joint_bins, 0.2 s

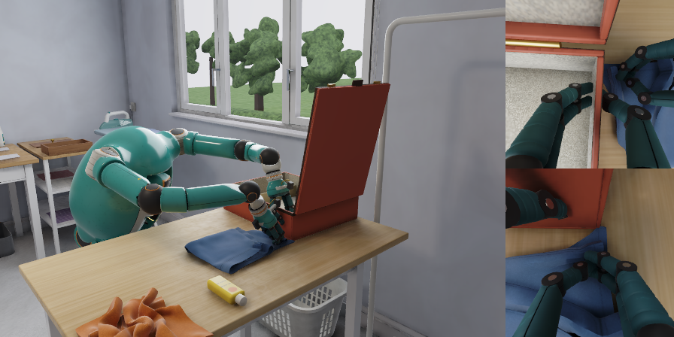R joints 99 47 -60 66 -88 64 -119, 689 -75 19, 22 46 -86, 91 -42 1, 0, tips 0 2 142, 12 0 145, -12 -1 142. L joints 110 34 -62 64 -109 78 -65, 693 4 67, 33 -17 -93, -47 -88 -1, 0, tips 0 16 145, 12 -1 145, -12 -1 145. Torso joints 355. Base. Camera 1175 -1348 624, -40 88 -25, 91 41 -1

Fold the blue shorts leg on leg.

128 128 128 128 128 128 128 0 128 128 128 128 128 128 128 128 128 128 129 128 127 128 128 127 0 128 129 129 128 129 127 128 129 127 128 128 128 128
